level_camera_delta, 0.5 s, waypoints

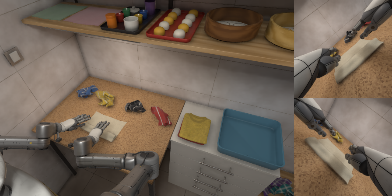R -348 943 624, 4 98 21, 20 -22 96, 41, tips 30 103 103, 29 155 104, 4 166 110, -19 157 105. L -495 944 689, 13 98 17, -58 21 -78, 40, tips 30 -104 101, 29 -155 105, 5 -166 110, -19 -156 105. Base. Camera 1806, -4 69 72, 100 5 0

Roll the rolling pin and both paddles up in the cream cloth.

R495521498497501500499t500501498i500499501m500500500r500500500 L503520497499500501501t500500500i500500501m500500500r500500500 B500500500
